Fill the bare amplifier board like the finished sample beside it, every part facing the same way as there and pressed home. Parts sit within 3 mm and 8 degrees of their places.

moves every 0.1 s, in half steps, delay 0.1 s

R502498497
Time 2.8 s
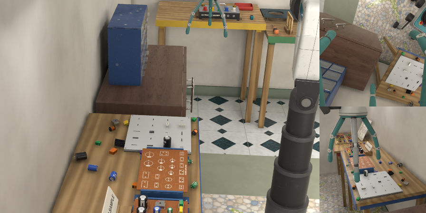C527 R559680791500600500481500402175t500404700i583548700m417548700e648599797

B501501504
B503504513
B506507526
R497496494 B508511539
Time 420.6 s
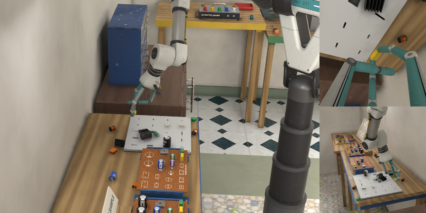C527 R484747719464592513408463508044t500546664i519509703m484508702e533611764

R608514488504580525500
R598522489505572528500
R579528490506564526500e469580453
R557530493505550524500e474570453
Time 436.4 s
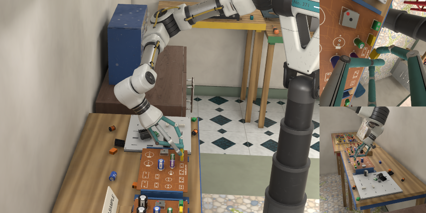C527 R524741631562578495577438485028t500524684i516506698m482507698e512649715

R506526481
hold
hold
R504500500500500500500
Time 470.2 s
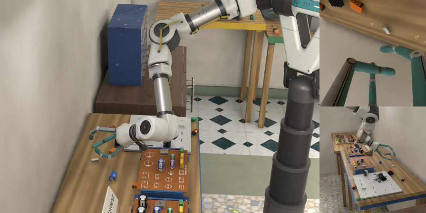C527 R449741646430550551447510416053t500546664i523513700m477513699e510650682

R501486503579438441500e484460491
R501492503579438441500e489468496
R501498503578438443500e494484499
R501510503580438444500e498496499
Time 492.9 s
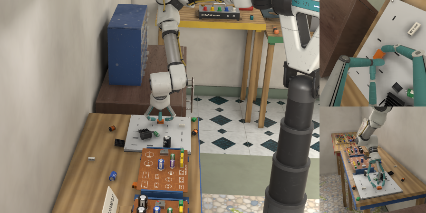C527 R507752719503577564499564423042t500523684i525515699m475514700e515632737

R502510485547502502500
R505516491531502502500
R505518496e496528454
R504516500
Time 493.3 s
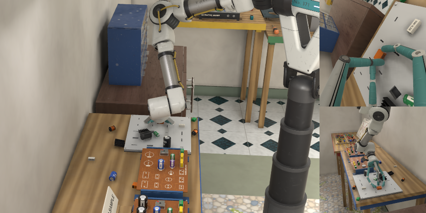C527 R507752718504555584498584445042t500523684i525515699m475514700e511644718

R502510501
hold
hold
Ri499500500
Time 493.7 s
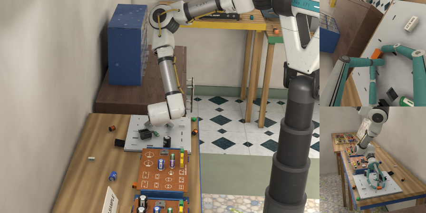C527 R507755718504553585498585447041t500523684i525514699m475514700e511645715

Ri499501501m500502499
hold
Ri499502501m499503499
Ri484492498m516492499
Ri477488493m517491498
hold
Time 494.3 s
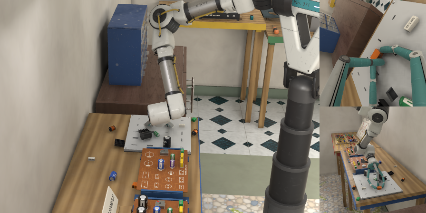C527 R507755718504553585498585447032t500523684i519510700m481511699e511645715

Ri484497494m512497497
Ri488503497m514498496
Ri490505498
Rm515497496
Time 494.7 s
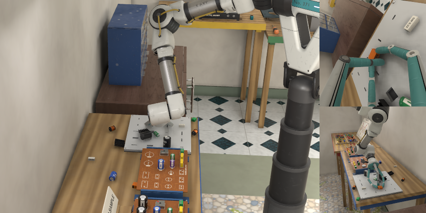C527 R507755718504553585498585447029t500523684i516506698m479509700e511645715

Ri489501497m515496496
Ri488498497m514496496
hold
hold
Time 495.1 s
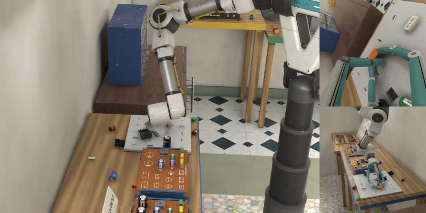C527 R507755718504553585498585447030t500523684i517509698m480508700e511645715

Ri488494501m517495499
Rm516496499
Ri486495500m515497499
Ri484497497m513499497
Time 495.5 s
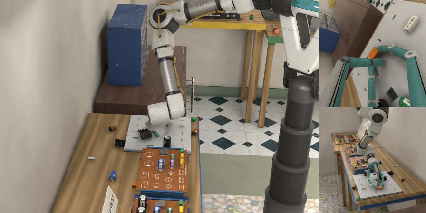C527 R507755718504553585498585447029t500523684i519506702m482506702e511645715

Ri484498496
Rm514498497
hold
hold
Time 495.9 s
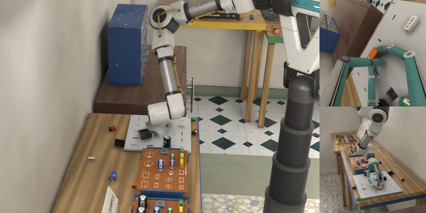C527 R507755718504553585498585447029t500523684i519507703m482507702e511645715

hold
R503476495
R505456487498498499500
R507438467490494485500
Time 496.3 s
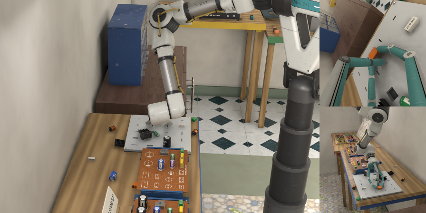C527 R507753717504553585498585447029t500523684i518507703m481507703e511645715

R511432449480490470500
R514434423470484455500
R516440408463478447500
R516450394461474443500
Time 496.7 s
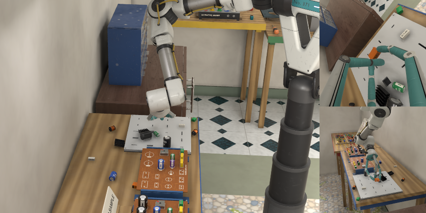C527 R509743707508562578516576437029t500523684i518507703m481507703e510638720

R517460388458472444500e488468489
R518468384457470446500
R518474379453470448500
R520478380452468450500
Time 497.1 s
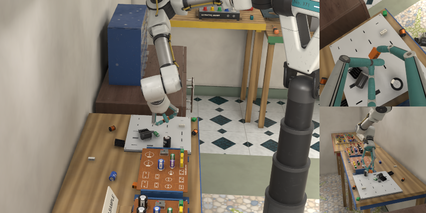C527 R512738687519576563549548427029t500523684i518507703m481507703e508632719

R520482380452468455500
R518486379451466456500
R518490379449466460500
R520494380447464461500
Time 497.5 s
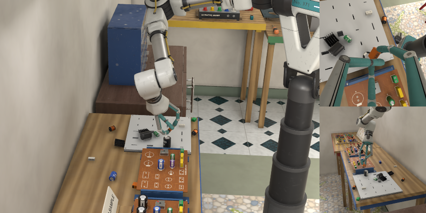C527 R516736665531584545571511431029t500523684i518507703m481507703e506632714

R519498382446464462500
R519502382444464466500e496512466
R518506384442464469500
R518512386439462470500
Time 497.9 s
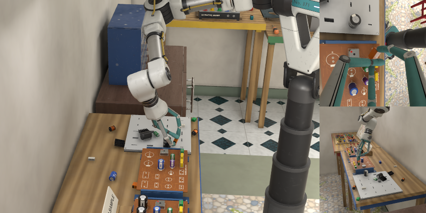C527 R519736644542587525583474450029t500523684i518507703m481507703e506634708

R517516393437462473500
R515522405439464477500
R512526422446470481500
R512532442463480488500
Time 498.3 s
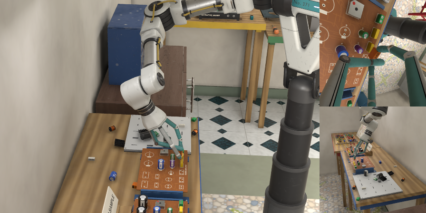C527 R522739624553585505584449483029t500523684i518507703m481507703e506638702

R511536460478488494500
R507526479
hold
R501502498
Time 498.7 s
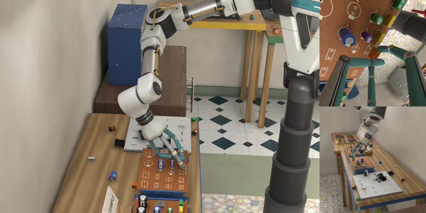C527 R524745617556583498582444496029t500523684i518507703m481507703e507644698

hold
R503498499
hold
R504500500497502501500
R503504502496502502500
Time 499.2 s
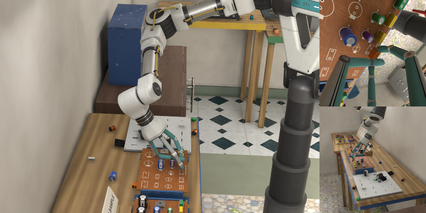C527 R523745617556583497583444496029t500523684i518507703m481507703e508644698

R501506503495502504500
R501506503
R501506498
R503504495
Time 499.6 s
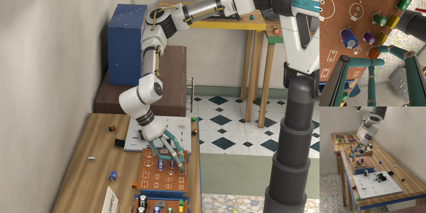C527 R523747617555584495584445496029t500523684i518507703m481507703e508644700

R502502492
R502500492
R502500492
hold
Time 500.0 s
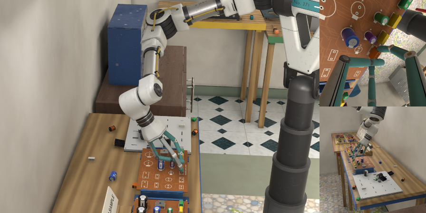C527 R523747616555584495584445496029t500523684i519507703m482507702e508645699

R504500498
R503502502
R504502505
R502504504
Re498494499
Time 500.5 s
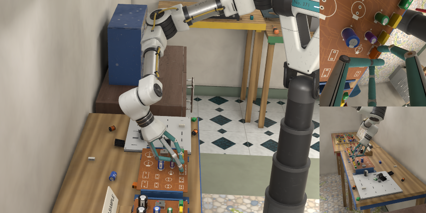C527 R523747616555584495584445496029t500523684i519507703m483507702e508645699

hold
hold
hold
hold
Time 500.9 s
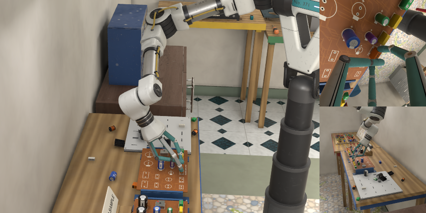C527 R523747617555584495584445496030t500523684i519508703m482508703e508644699

Rt500480511
hold
hold
Rt500490505
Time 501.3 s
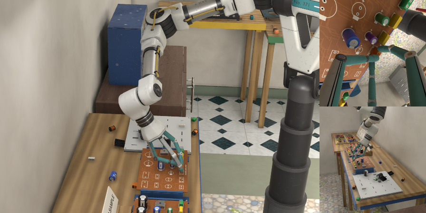C527 R523747617555584495584445496021t500510692i519507702m482507703e508644699

Rt500484508
Rt500480509
hold
Rt500493503
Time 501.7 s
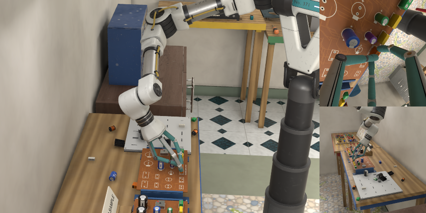C527 R523747617555583495583445496019t500509693i519506703m482506703e508644699

Rt500489505
Rt500484507
Rt500478509
Rt500474509
hold
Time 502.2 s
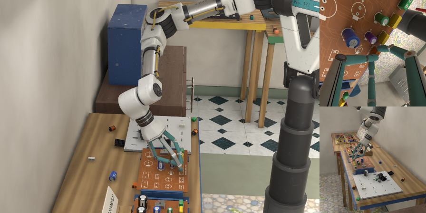C527 R523747617555583495583445496019t500509693i519506703m482506703e508644699

hold
R506512501
R508518502
R509522500
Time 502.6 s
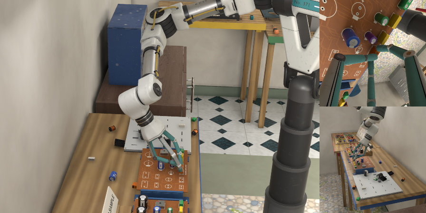C527 R523747617555583495583445496017t500506693i519505703m482505703e508644699

R508522502
R506522501
hold
hold
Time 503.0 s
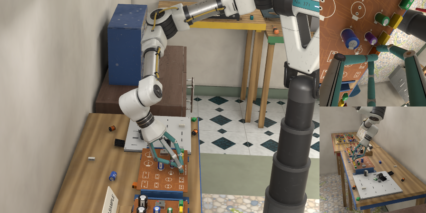C527 R523748617555583495583445497018t500508693i519505702m482505702e508645698

hold
Rt500522487
hold
hold
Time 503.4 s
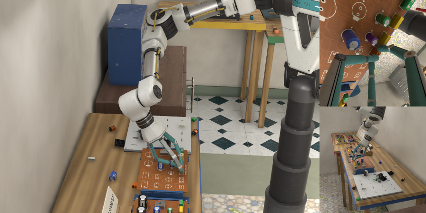C527 R523749617555583495583445496025t500516688i519508702m482508703e508645698

Ri484494496m514494496
Ri484493496m514493496
hold
hold
hold
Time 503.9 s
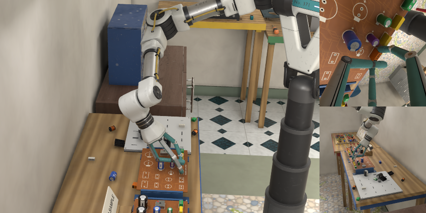C527 R523749617555583495583445497034t500530680i519509702m482508702e508645698

hold
R509502500
R511498501
R511498501
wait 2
